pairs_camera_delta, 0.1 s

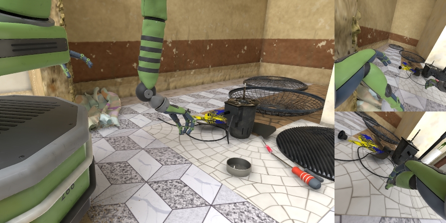R 50 95 962, 16 91 39, 92 -28 26, 8, tips 22 54 144, 24 71 144, 6 82 143. L -391 -185 991, 75 65 6, -39 52 -76, 118, tips 15 27 141, 23 -110 144, 6 -110 144. Camera 452, 0 -95 -33

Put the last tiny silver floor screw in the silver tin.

R: position x=+37 y=+18 z=-63 rotation rx=-0.5 ry=+8.4 rz=+1.8 grip=-2 thumb thumb_x=+1 thumb_y=+2 thumb_z=+0 index index_x=+0 index_y=-1 index_z=+0 middle middle_x=+0 middle_y=+0 middle_z=+0 | L: position x=+0 y=+0 z=+0 rotation rx=+0.0 ry=+0.0 rz=+0.1
